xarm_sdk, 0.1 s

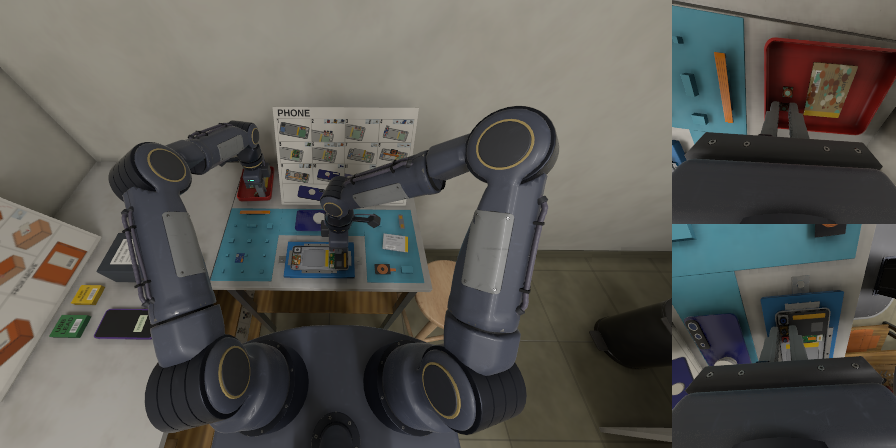R 401 -6 796, 0 0 -100, -100 1 0, 14. L 624 253 782, -3 -1 -100, 100 5 -3, 14. Base. Head 0 56. Camera 45 1 1443, 56 0 -83, 0 -100 0
right.set_servo_cartesian([401.1, -5.9, 796.4, -179.9, 0.2, -90.6])
right.set_gripper_position(107)
left.set_servo_cartesian([624.0, 253.2, 782.3, -178.0, 0.2, 92.6])
left.set_gripper_position(105)
base.move(0.0, 0.0, 0.0)
head.move(0.0, 56.0)

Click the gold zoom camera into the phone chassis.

right.set_servo_cartesian([400.9, -6.4, 798.8, -179.8, 0.3, -90.6])
left.set_servo_cartesian([623.9, 253.4, 782.3, -178.1, 0.2, 92.6])
base.move(0.0, -0.1, 0.0)
